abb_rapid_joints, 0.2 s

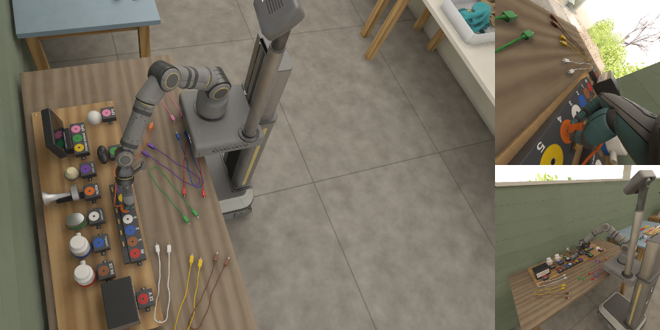R joints -10 49 27 90 30 20 -97, 474 339 58, 21 2 -98, -2 100 1, 0, tips 4 30 103, 14 49 106, 6 38 52. Torso joints 580. Base. Camera 464 964 1556, -29 -40 -87, -94 30 17
MoveAbsJ [-9.9,48.9,27.1,90.5,29.9,20.2,-97.2], vmax, fine, tool0;
g_MoveTo 0.3;
Set_thumb [4.4,30.4,103.4];
Set_index [14.0,49.1,105.8];
Set_middle [5.5,37.6,52.5];
Set_torso [580.5];
Set_base [0.0,0.0,0.0];

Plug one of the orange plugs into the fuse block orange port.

MoveAbsJ [-10.2,48.5,26.7,90.5,29.7,20.5,-96.7], vmax, fine, tool0;
g_MoveTo 0.0;
Set_thumb [15.5,56.3,91.8];
Set_index [18.5,21.1,91.0];
Set_middle [5.5,37.1,53.4];
Set_base [0.1,-0.1,0.0];
